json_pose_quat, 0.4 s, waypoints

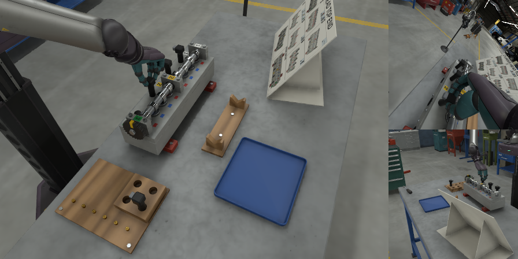R 463 161 1026, 1 1 -100, -2 100 1, 20, tips 15 28 124, 23 64 125, 5 63 125, -10 43 56, -22 42 51. Base. Camera 909 -358 1568, -33 56 -76, 89 45 -5
{"arm": {"position": [0.463, 0.161, 1.026], "rotation": [0.003, -0.010, 1.000, 0.003], "gripper": 0.020, "thumb": [0.015, 0.028, 0.124], "index": [0.023, 0.064, 0.125], "middle": [0.005, 0.063, 0.125], "ring": [-0.010, 0.043, 0.056], "little": [-0.022, 0.042, 0.051]}, "base": [0.000, 0.000, 0.000]}

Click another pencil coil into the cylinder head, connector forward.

{"arm": {"position": [0.461, 0.161, 1.014], "rotation": [0.003, -0.016, 1.000, 0.003], "gripper": 0.006, "thumb": [0.016, 0.051, 0.116], "index": [0.023, 0.053, 0.121], "middle": [0.005, 0.051, 0.119]}}
